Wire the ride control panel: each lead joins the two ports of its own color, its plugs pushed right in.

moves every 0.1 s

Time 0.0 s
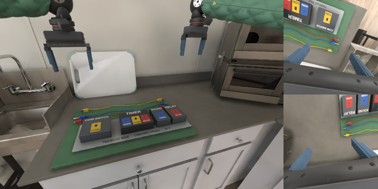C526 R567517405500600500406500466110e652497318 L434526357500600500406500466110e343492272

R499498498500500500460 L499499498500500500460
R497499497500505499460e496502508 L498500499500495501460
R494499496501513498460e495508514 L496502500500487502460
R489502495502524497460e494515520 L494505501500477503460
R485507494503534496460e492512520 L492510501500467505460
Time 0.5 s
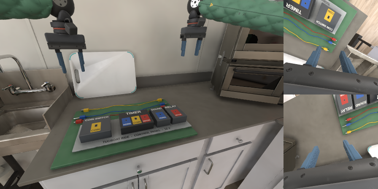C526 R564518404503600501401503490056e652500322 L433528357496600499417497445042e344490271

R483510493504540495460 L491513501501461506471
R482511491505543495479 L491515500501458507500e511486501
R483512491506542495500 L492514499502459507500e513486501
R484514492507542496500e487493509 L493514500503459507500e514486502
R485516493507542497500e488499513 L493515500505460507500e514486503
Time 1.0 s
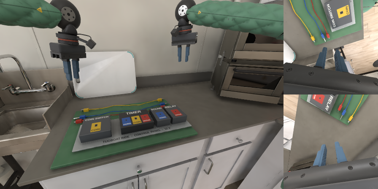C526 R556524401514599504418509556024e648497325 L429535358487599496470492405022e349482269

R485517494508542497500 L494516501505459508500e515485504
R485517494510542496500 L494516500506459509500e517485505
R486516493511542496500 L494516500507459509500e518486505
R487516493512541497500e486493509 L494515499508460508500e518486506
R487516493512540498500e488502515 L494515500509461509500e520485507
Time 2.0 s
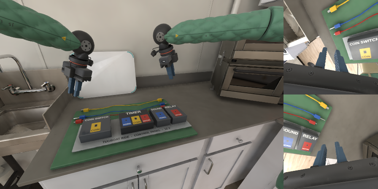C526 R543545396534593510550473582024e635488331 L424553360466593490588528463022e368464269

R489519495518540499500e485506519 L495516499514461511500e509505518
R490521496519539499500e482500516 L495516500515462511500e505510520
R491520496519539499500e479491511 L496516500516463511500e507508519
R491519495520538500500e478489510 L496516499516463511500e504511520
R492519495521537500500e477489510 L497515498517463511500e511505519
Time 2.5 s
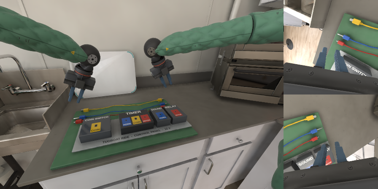C526 R538557394545588514588453510024e628486336 L422563360455588487578546542022e370466276

R493521495522537500500 L497516498518464511500e508510520
R494521496523537501500e482506519 L497515499519464512500e509509520
R494520497523536501500e485512521 L496516499519465512500e510509520
R495522497524536501500e480505517 L498516500520465512500e509511521
R496521497525535501500e476497513 L498516499520466513500e513508520
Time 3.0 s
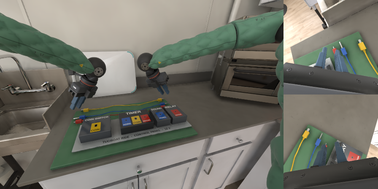C526 R535570393555582516570466437024e619486342 L420572360446582484523533591022e375468283

R496520497525534502500e476496513 L496515498521467513500e522500518
R497518498525532502500e476497512 L498513498521469512500e527494516
R499517498523528502500e478499512 L499511498520472511500
R499513498517521501500 L499509498515479508500
R500508499509512501500 L499506499508489504500
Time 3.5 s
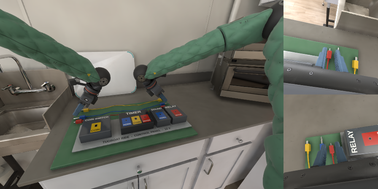C526 R534579393561577518530498405024e610484346 L419579360439577482473502596022e386465288

R499503499504504500500 L499503499503496502500
R499500498
R499499498500500500500
hold
hold
L499499499
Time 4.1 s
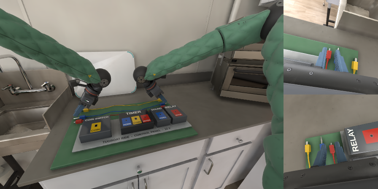C526 R534580393562577518528500404024e609484347 L420580360438576482472500596022e387465289

R499498498
R499496497 L498498498
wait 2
L500498498
hold
R499500499 L500500499
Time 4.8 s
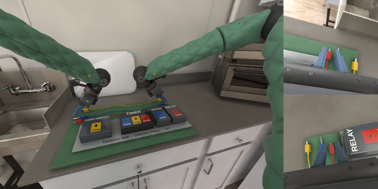C526 R534579392562577518528500404024e609484346 L419580360438576482472500596022e387465288

R499505500 L500505499
R500510501 L500510499500499499500
R500514502 L500514499
R500516501e497518514 L500516499
R499516500e502526517 L500516499
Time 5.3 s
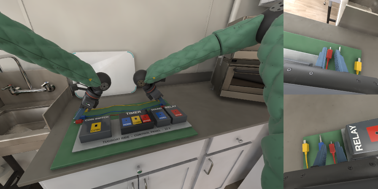C526 R534585393562577518528500404024e609487349 L420584360439577481471500596022e387468291

R500515499e501524515 L500515499501500500500
R500511499 L500511498
R499506498 L499508497
R499501498
hold
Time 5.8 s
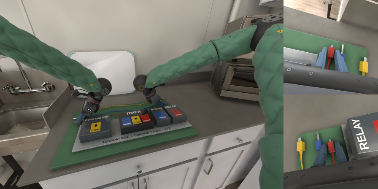C526 R534591393562577518529500404024e610493353 L420591359439577482471500596022e387470294

R500499499500500500476 L500499499500500500478
hold
hold
hold
hold
hold
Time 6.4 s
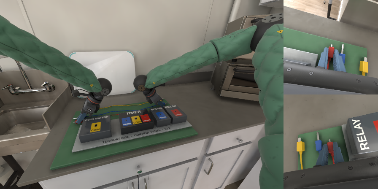C526 R534591394562577518529500404015e610493353 L420591360439577482471500596015e388470294

hold
R499499499 L499499499
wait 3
R500491498499500500500 L500490499499500499500
R500481498497499501500 L502478498497501498500
R500467496490496502500 L507461498492504493500
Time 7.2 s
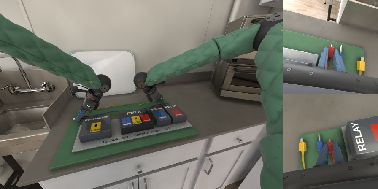C526 R534586393561578516530496405015e611492351 L420585359440578480472504596015e387469292

R500456493481493503500 L515451497486507487500
R501450491475491505500 L526448498482510482500
R503449490472489507500e515500491 L536452500480512479500
R508451485471488509500e518503491 L548460501479513476500
R512456479472488510500e522508491 L555469501481513475500
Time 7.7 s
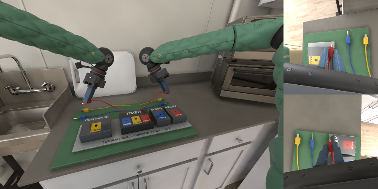C526 R536564389551585491547463420015e622492345 L436563360461585464496537593015e380471290

R519469468473487512500e530518490 L560479502483513474500
R523482457473487513500e536525488 L563485502484513473500
R522493450474487515500e538530488 L565490501486514472500
R517500447475488517500e536533489 L567493500488514471500
R513504445476488519500e534536489 L567495499490513470500
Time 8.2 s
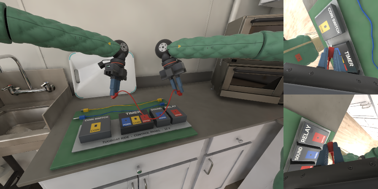C526 R546556368534586461575450456015e641504336 L468556361490584447540552575015e383484304

R511508445476488520500e533539488 L566497496491512470500
R510513446477488521500e532543488 L566498490493512469500
R508519451478489523500e530545488 L563500482494511467500
R502528471480490525500e521541494 L552506467496510467500
R495534495482491525500 L537514457498509467500
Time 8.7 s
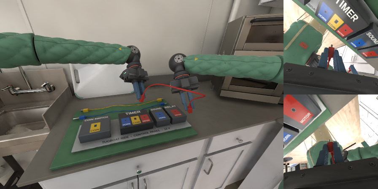C526 R549566345510573433598479492015e657525329 L501557351524573436580522556015e382505317

R488528520485493522500 L520529464499508472500
R485518536489495517500 L508542481500506478500
R486509540495498510500e479497523 L500539505500503487500
R490504534e479492520 L495526522
R494500523 L495511523
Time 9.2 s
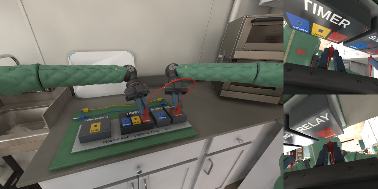C526 R544574362500564423600500500015e652528336 L504573351538564433587500550015e375527321

R496498514501500500500 L496504516
R497498506 L497499507
R498498501
hold
hold
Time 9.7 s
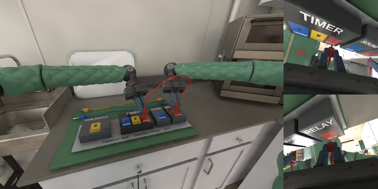C526 R543574365500565424600500500015e650527339 L503573354538564434587500550015e376529322

hold
hold
hold
hold
L499499499500500499500
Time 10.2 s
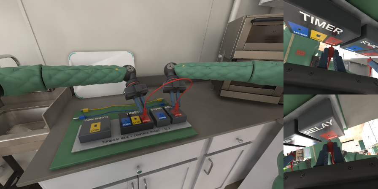C526 R543574365500565424600500500015e650527339 L503573354538564434587500550015e376529322

R499500500 L499500500
R499502501499499500500 L500502501
R500503501 L500503502499499500500
R500504501 L500503502499499499500
R499504500 L500503500
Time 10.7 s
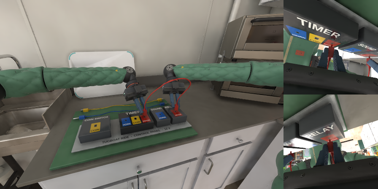C526 R543576366500564423600500501015e649528340 L503575355540563433586500551015e376531323

R499504499 L500504498
R499504499 L499505498
R499505498 L499505499
R499506498 L500506499
R499507498 L500507499
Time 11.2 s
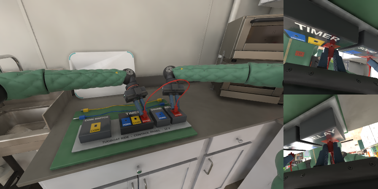C526 R543578367501564423600500501015e648528341 L503577356540562433586499551015e375533323

R499508498 L500508499
R499509498 L500509499
R499506498 L500507499
hold
hold
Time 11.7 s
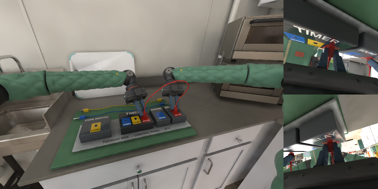C526 R543579367501563422600500501015e648529342 L503579356540562433586500551015e376534325

R499502498 L500503499
R499499498501500500512 L500500499501500501512
R499498498 L500499499
hold
hold
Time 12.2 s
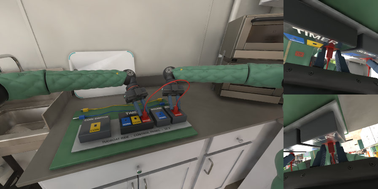C526 R543579366501563423600500501027e648529340 L503579356539562433586500551027e376533323

hold
hold
hold
hold
hold
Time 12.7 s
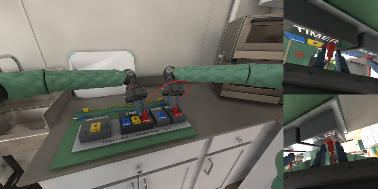C526 R543579366501564423600500501027e649529341 L503578355539563433586500551027e376533323

hold
R500495501e494495504 L495494503
R499491506500501499500 L490488508501500501500e504495501
R498486514503502495500 L480482515500499506500e505485499
R498484519506503489500 L470480519500497512500
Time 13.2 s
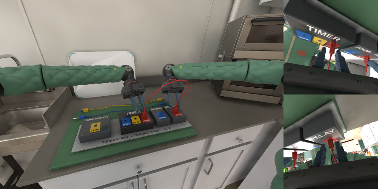C526 R543576369501564424600497499027e647526341 L499575359538564433586503551027e376529322

R498483523511505482500 L461482520500494521500
R497485525515507476500 L456485518501492527500
R496486527518509475500 L453488516502491531500
R494488528519510476500e468468512 L451491515504491531500
R493490529521511477500e466467511 L450494514506490531500
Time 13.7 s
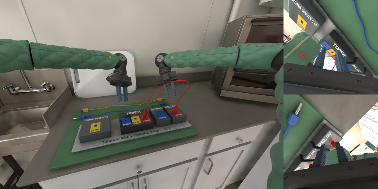C526 R541569385522579443588459477027e635512346 L474568370510579440564541565027e378507316

R492492529522512477500e464469511 L449495513507489531500
R491495530523512479500 L449498512509488530500
R490497530524512481500 L448500512511488529500
R489501530526512482500 L447502512513488529500
R489504530527513483500 L448504511514487529500e514475491
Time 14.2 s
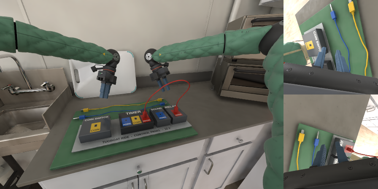C526 R537567400541586468564448443027e620497349 L450567377482586452527551582027e382489307

R489508528527513486500 L449506510516487527500e514478492
R489513526528512487500 L449509510517488526500e513482493
R491519522529512489500 L451514509519488525500
R492522518529512491500 L454518509521488524500
R495521512529511493500e484509514 L463521507521489521500
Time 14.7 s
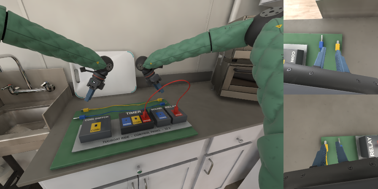C526 R533576414558582502534478409027e606489352 L423575383450582473484522596027e387477300

R497519508527510494500e490513514 L474523505520491519500e501510510
R500514504519507497500 L486520503515494514500e497517513
R499509501510503499500 L493515501509497507500
R499503499505501500500 L497507499
hold
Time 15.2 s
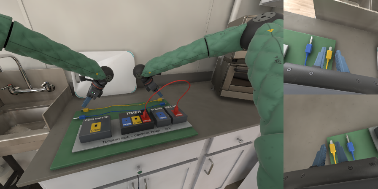C526 R532583416562577517526500403027e604492354 L417583385438577483474500597027e387479301

hold
hold
hold
hold
L500499499
hold
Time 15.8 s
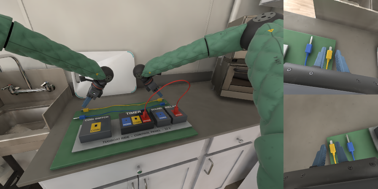C526 R532583416562577517526500403027e604492355 L417583385438577484474500597027e387479302

hold
hold
R500506499500499499500 L500506499500499500500
R500513499 L500514499500499501500
R500517499e496519513 L500518500
R500515499e501526515 L500515499
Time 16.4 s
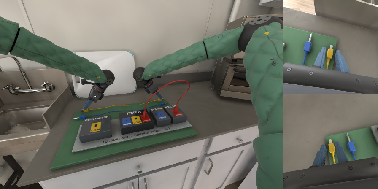C526 R532587416562576517526500404027e604495357 L418588385437576483474500596027e388482304

R500511499e501522512 L500510498
R500506498 L500506498
L499502498
R499499498
R499499499500500500473 L499499499500500499473
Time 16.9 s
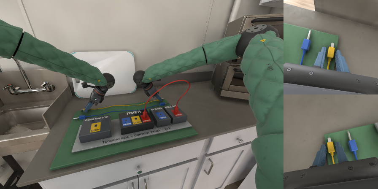C526 R533591416562576517527500404027e605500358 L417591385437576483474500596027e388483305

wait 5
R500499499
hold
hold
hold
R500490498499500500500 L500490498
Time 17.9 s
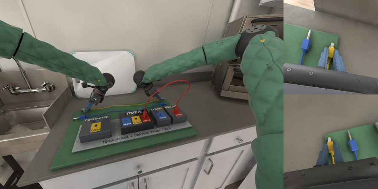C526 R533591416562576517527500404015e605500359 L418592385438577483474500596015e387483306

R499479497496498500500 L501478497497501499500
R496462493489495500500 L503461494490505494500
R492451487480491500500 L505450490483509489500
R487446480473488502500e493489497 L510444484478513484500
R481449473470486504500e490491499 L515445478476514481500
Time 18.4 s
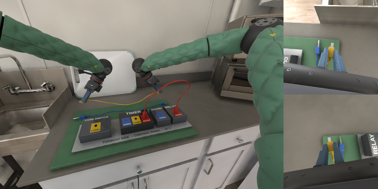C526 R530576413561579507536480409015e606495355 L419575382444579475484519597015e382479299

R475457466469485506500e488495503 L523454469476515479500
R471465459468484507500e485500507 L530463461477516477500
R467474454469484509500e483501508 L536476453478516476500
R464482450470484511500e478494505 L538486449479516475500e483514499
R463489449471485513500e479497507 L536494446481515474500e488505495
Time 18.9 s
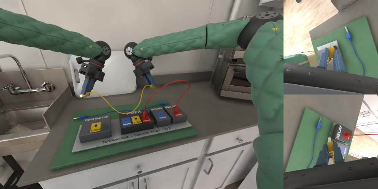C526 R514557391551582475566444450015e602491355 L436555361469582453531556577015e372480293

R463492448472485514500e483508512 L534497444483515472500e484509495
R464495445472485517500e488518516 L532500441484515470500e472522496
R467497445473486518500e492522516 L527504441486514470500e465534499
R472499443474487520500e498526516 L523509441488514469500e462540498
R479502441475487521500e504530515 L520514443489513469500e462546499
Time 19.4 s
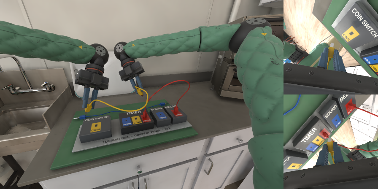C526 R497554364537577448589455497015e598497360 L451557332495577437576544548015e358489288

R491508440475487524500e516537513 L517526453490513468500e462557504
R502516445477489524500e523542511 L511536472492512468500e467565510
R505531463481491521500e520546512 L502535505495510472500
R501542486486494516500e508547515 L493526534497506478500
R495537509492497510500e498535514 L489516544498503488500
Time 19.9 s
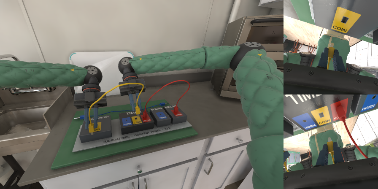C526 R496566343522566428597496525015e608516366 L455571327518566427596504527015e344516292

R492524523497499504500 L489508539499501495500
R493511522 L492501528
R495503514 L494499516
R497499507 L497499507
hold
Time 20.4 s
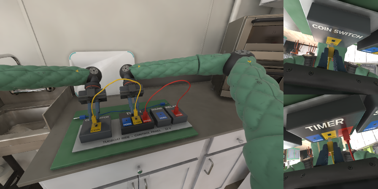C526 R493573352520565426597500526015e605521368 L451573340521564426596500527015e347521296

R500499499500500500500
hold
hold
hold
hold
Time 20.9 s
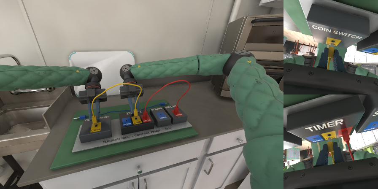C526 R493573352520565426597500526015e605521368 L451574340520564426596500527015e347521297

hold
hold
hold
R499499499
hold
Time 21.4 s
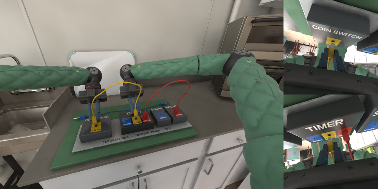C526 R493573352520565426597500526015e605521368 L451574340520564426596500527015e347521297

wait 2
R500499499 L500499499
R500501499499500500500 L500500499
R500502499 L500501499
R500502500 L500501500
R500502499 L500502499
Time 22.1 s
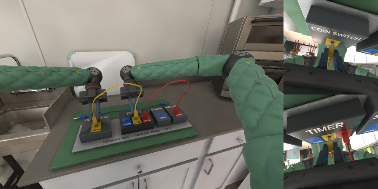C526 R493575352520564426597500526015e605522368 L451574341520564426596500527015e347522297

R500503499 L500503499
R500504498 L500504498
R499504499 L499505499
R499505499 L499505499
R499506498 L499505499
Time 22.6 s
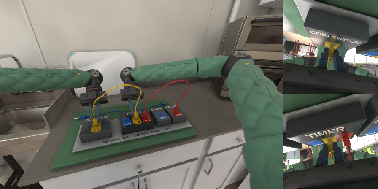C526 R493577353520564425597500526015e605524369 L451577341521564426596500527015e347523298

R499506498500500500500 L500506499
R499506498 L500507499
R500508498 L500508499
R500509498 L499509499
R499506498
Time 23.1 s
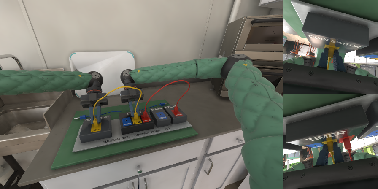C526 R493579353520563425596500526015e605525370 L451579341521563425596500526015e347525299

hold
hold
R499502498 L500503499
R500499498501500500512 L500500499501501501512
Re496499501
hold
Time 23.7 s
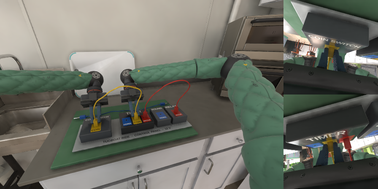C526 R493578353521563425596500526018e605525370 L451579341520563425597500526022e347525299

R499498498
L500497497
hold
hold
hold
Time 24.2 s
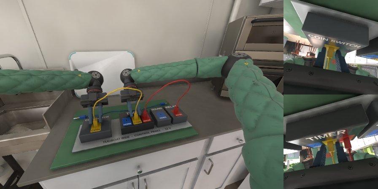C526 R493578352520563425596500526027e605524369 L451579341519564426597500526027e347524298

hold
R499495503 L498496502
R499490508501500499500 L497493505500499501500
R501484516504502495500 L495488509501498506500
R504481523508504490500 L492486513502496513500e515479506
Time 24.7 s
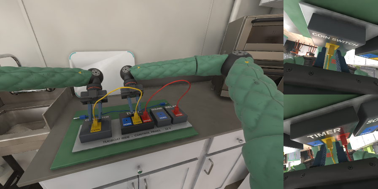C526 R493575356521564426597497525027e604522369 L450576343518565426596503527027e348522298

R509481528515507484500 L489484516503492522500e521467506
R515483529520510478500 L487484517505489529500e525461505
R520486529523512476500 L485485517507488531500e528460504
R523489530524513477500 L482486517509487532500
R525492529525513479500e494472489 L480489517510486531500
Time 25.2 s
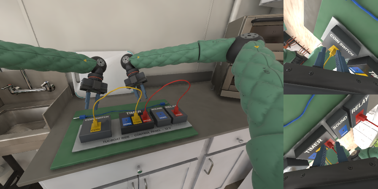C526 R503567374536577447589455496027e602506363 L442568354495576436573547549027e360500298

R526494528526513480500 L479491517511486530500
R528497528527514482500 L476494517513485529500
R529499527528514484500 L475497516515485528500
R530502526529515485500 L474502514517485527500
R530504525530515487500e503486490 L476507512518485527500
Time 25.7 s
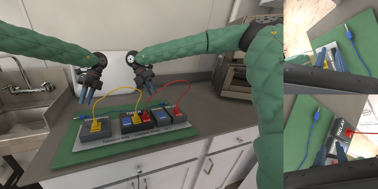C526 R517567387549582472568444454027e605494356 L431567362473582449533558575027e371483294

R530508524530515489500e504488491 L477512511520484526500
R529511523531515491500 L480517509521485524500
R527517521532515492500 L483521507523485523500
R524520519532515494500 L487522505524485521500
R517521514530513497500 L492519503524486519500
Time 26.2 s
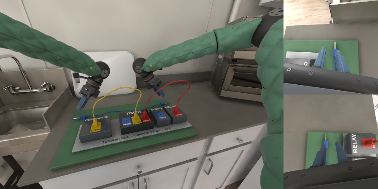C526 R532576400559580505539476411027e610490350 L421578367447580472484524596027e382473293

R511521509529512498500 L494517502523487516500e529489508
R505516504520508499500 L497512501517491511500e522494508
R501510501512505500500 L498507500510495506500
R499505500
R499501499
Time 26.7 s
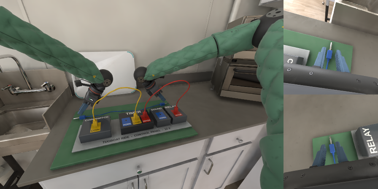C526 R534583402562577519529500404027e609490351 L420583368438577481471500596027e390468294

hold
hold
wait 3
L499499498
hold
L500498498501500500500
